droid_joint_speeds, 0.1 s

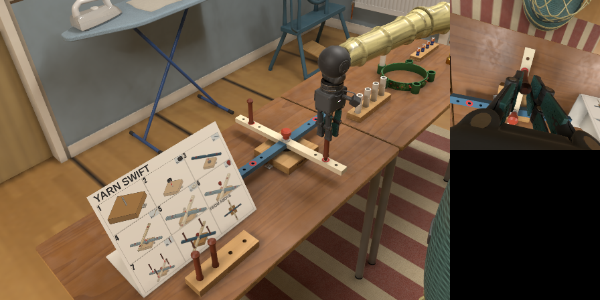R joints 128 69 60 132 -77 -86 79, 532 -305 177, 1 1 -100, 35 94 1, 18. Torso joints 492. Base. Camera 238 751 959, 42 -67 -61, -88 -48 -9

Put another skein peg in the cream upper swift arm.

[-0.03, 0.01, -0.04, 0.01, -0.06, 0.05, 0.00, 1.00, 0.000, 0.000, 0.000, 0.00]
